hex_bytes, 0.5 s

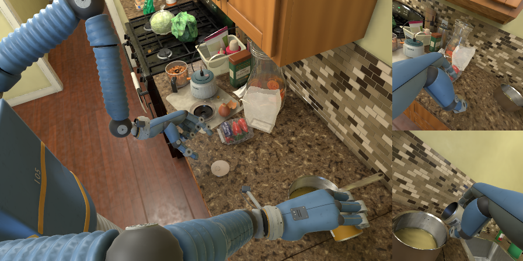R 315 840 346, 67 73 10, 73 -68 3, 72, tips 27 24 198, 37 121 200, 7 122 199, -22 120 193. L -95 846 669, 69 62 -37, -47 0 -88, 66, tips 26 -12 198, 27 -138 200, 11 -70 120, -18 -64 106. Camera 1914, -10 75 65, 99 13 0

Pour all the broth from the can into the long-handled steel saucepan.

96179C636964B53A71A18800800800800800800800800800800800800800800800800800800914800800800800800800800800800800800800
